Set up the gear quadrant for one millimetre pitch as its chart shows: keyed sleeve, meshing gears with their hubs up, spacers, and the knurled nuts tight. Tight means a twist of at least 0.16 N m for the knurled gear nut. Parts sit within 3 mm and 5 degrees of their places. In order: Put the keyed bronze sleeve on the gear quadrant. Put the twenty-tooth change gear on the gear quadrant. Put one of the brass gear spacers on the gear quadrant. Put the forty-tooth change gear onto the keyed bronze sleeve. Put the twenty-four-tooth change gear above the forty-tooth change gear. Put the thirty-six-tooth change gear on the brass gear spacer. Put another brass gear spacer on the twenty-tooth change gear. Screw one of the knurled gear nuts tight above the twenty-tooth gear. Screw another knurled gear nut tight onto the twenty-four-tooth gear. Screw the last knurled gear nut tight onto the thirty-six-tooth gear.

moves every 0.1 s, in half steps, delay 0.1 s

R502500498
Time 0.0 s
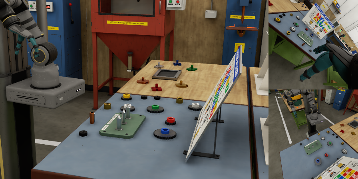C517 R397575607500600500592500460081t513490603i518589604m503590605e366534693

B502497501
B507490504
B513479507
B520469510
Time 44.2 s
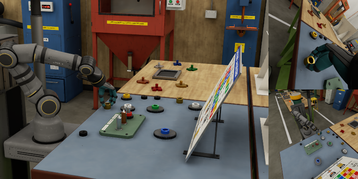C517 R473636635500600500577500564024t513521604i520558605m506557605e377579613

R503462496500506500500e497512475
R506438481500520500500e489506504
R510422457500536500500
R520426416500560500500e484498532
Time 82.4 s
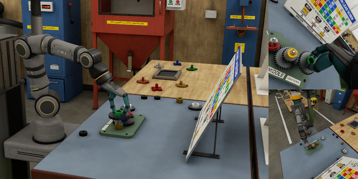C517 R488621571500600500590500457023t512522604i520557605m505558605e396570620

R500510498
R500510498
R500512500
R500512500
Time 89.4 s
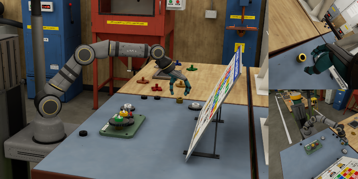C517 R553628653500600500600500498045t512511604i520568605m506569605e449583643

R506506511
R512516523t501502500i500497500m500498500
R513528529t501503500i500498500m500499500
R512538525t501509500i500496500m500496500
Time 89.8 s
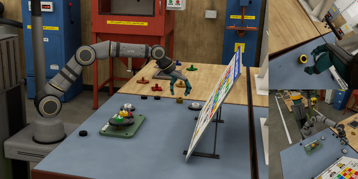C517 R554629655500600500600500498044t512511604i520567605m506568605e450584643

R507538516t500501500i500499500m500499500
R503534507m500499500
hold
R500510500
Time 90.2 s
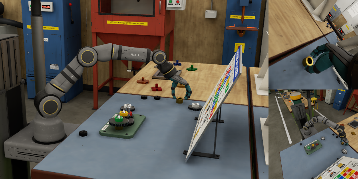C517 R555635658500600500600500498039t513514604i520565605m506566605e452586645

hold
Rt500502500i500498500m500498500
Rt500508500i500492500m500492500
Rt500512500i500488500m500488500
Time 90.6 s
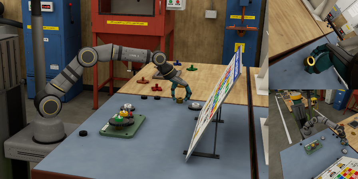C517 R555636658500600500600500498039t513514604i520565605m506565605e452586645

Rt500501500i500499500m500499500
Rt501505499i500499499m500499499
Rt501511497i499497499m499498498
Rt501516496i499493499m499494498
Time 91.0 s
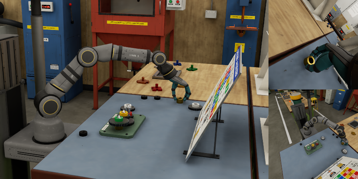C517 R555636658500600500600500498028t513520604i520560605m506560605e452586645

hold
Rt501514496i499490498m500492498
Rt501514496
hold
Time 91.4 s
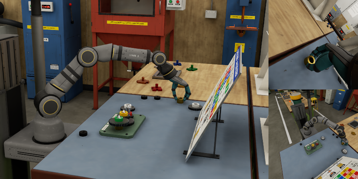C517 R555636658500600500600500498024t513522604i520559605m505558604e452586645

Rt501515496
hold
R498496498
R498482498
R497464495
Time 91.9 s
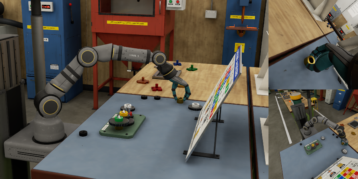C517 R555636658500600500600500498024t513522604i520558605m505558604e452586645

R488442486502502498500
R475428473502504498500
R449430448500508500500
R423440423500510500500
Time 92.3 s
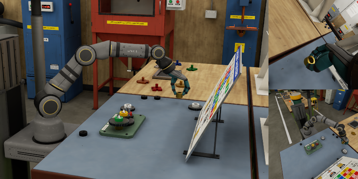C517 R553627656500600500600500497024t513522604i520558605m505558604e450584644

R404456405500512500500
R391468394500514500500
R386476389500516502500
R384480389500516502500
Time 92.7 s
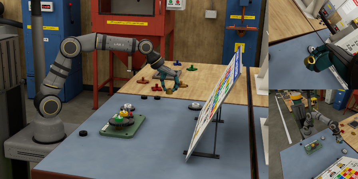C517 R539620641501600500600499490024t513522604i520558605m505558604e436574638

R384482389502516502500
R384484389500516502500
R385484387500516502500
R386484389500516502500
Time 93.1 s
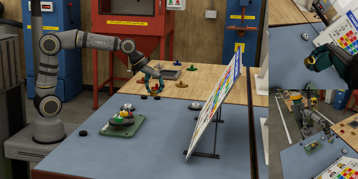C517 R520617624501600500598499482024t513522604i520558605m505558604e417569628

R393486395500514502500
R402488403500510502500
R418496418500508502500
R433504433500506502500e442514475
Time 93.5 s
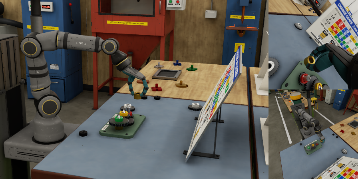C517 R504615607501600500597499475024t513522604i520558605m505558604e401569621

R453514455
R473520473
R486520485
R495516493
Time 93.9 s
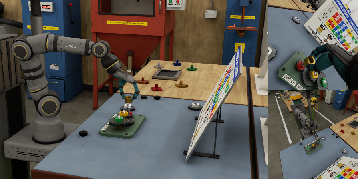C517 R496617600501600500596500473024t513522604i520558605m505558604e393571618

R499510496
hold
hold
hold
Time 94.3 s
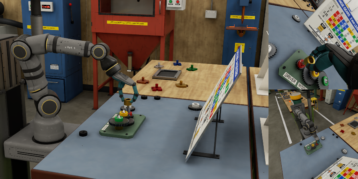C517 R496619600500600500596500473024t513522604i520558605m505558604e392571618

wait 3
R502500500
hold
hold
R502502500
R504504501
R504508501
R504510501
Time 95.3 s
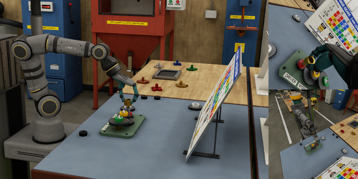C517 R496619600500600500596500473024t513522604i520558605m505558604e393571618

R502512500
R502512498
R500514498t501515496i498490497
R500514498
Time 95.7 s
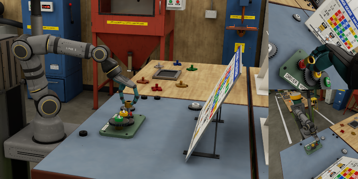C517 R496621600500600500596500473024t513522604i520558605m505558604e393571618

R500514500
R502514500
R502514500
R500514498
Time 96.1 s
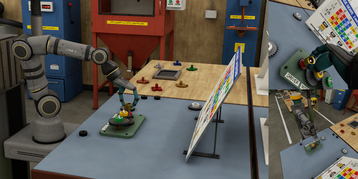C517 R496624600500600500596500473024t512521604i519558605m505557604e393571618

R500514498
R500514498
R502512500
R502510500
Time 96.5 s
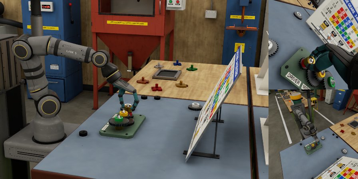C517 R496626600500600500596500473024t512521604i519558605m505557604e393571618

R500508500
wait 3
Rt501512497i499493498m500495499
Rt500504500i500498500m500498500
Rt500499500i500501500m500501500
Rt500499500i500501500m500501500
Rt500498500i500502500m500502500
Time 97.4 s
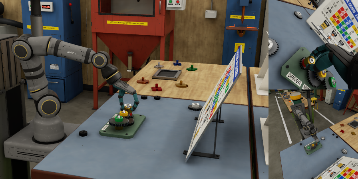C517 R496627600500600500596500473026t512520604i520559605m505558605e393571618

R502500498t500498500i500502500m500502500
Rt500493500i500506500m500506500
Ri500506500m500506500
Rt501495500i500504500
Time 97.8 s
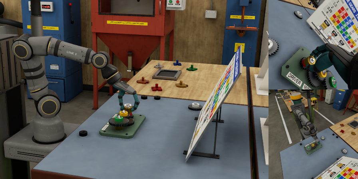C517 R496627600500600500596500473032t512518604i520562605m505561605e394571618

hold
hold
hold
R500494500t500498500i500502500m500502500
R500474500
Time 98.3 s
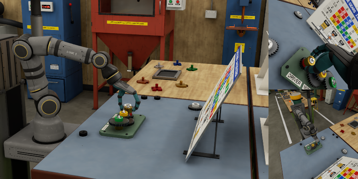C517 R496627600500600500596500473041t513513604i520566605m505566605e394571618

R503454505500496500500
R512440533500486500500
R522440569502474502500
R533458610502462502500
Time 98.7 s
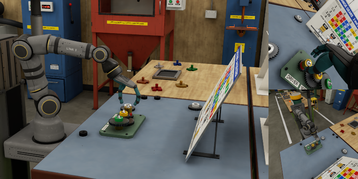C517 R497620603500600500597500477044t512511604i520568605m505568605e393571618

R540482636500452500500
R545502653500446500500
R548512657500442500500
R547518661502440500500
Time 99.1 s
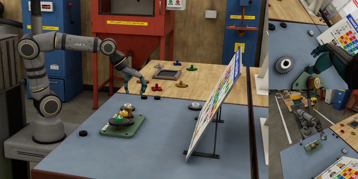C517 R503617624499600500600501502044t512511604i520568605m505568605e398570618

R548520659502440498500
R547522655502446498500
R544524646502452498500
R538530625502460498500
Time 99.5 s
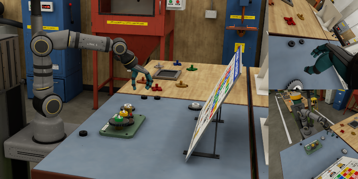C517 R511620649499600500594501533044t512511604i520568605m505568605e409568623

R528536599502470498500
R520538567
R511536539
R507530520500496500500
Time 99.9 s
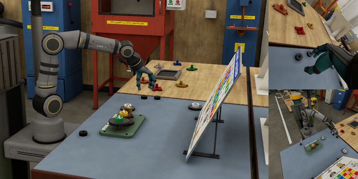C517 R515625665500600500588500547044t512511604i520568605m505568605e418569631

R503522507
hold
hold
hold
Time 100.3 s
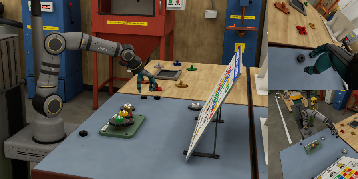C517 R516629667500600500587500549044t512511604i520568605m505568605e419569632

hold
R497508514
R495520528500500498500t500503500i500497500m500498500
R494536531i500499500m500499500
R495544528t501508499i500496500m500497500
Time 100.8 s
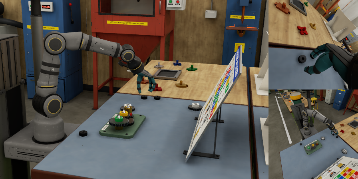C517 R515630668500600500587500548044t512511604i520567605m505568605e420569633

R497544516t500501500i501500500m501500500
R499536508t500506500i500497500m500497500
R500522500t500498500i500499500m500499500
Rt500498500
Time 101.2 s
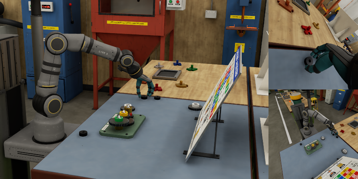C517 R515637672500600500587500549037t513516604i520565605m505566605e421569634

R500504498i500501500
Rt500502500i500498500m500498500
Rt500508500i500492500m500492500
Rt500503500i500496500m500496500
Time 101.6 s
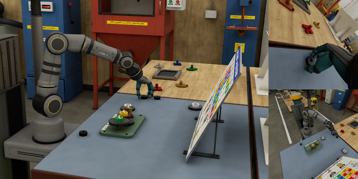C517 R515638672500600500587500549036t513515604i520563605m505564605e421569635

Rt500506499
Rt501512498i499495499m500496499
Rt501515496i499493498m500494498
Rt501513497
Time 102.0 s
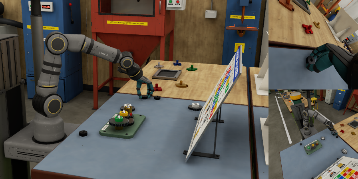C517 R515638672500600500587500549025t513522604i520559605m505559605e421569635

Rt501512497i499492498m500493498
hold
hold
R500482498
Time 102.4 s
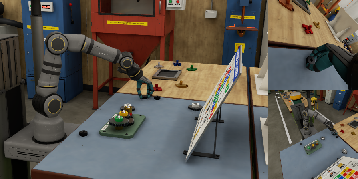C517 R515638672500600500587500549023t513523604i520558605m505558605e421569635

R501462496502498500500
R497438483502488500500
R491426460500476500500
R482428423500462500500
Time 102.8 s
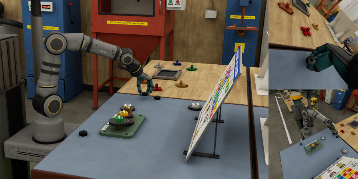C517 R515632671500600500586500551023t513522604i520558605m505558605e420569634

R472440389500450500500
R464454363500438500500
R461466348502428500500
R460472342502424500500
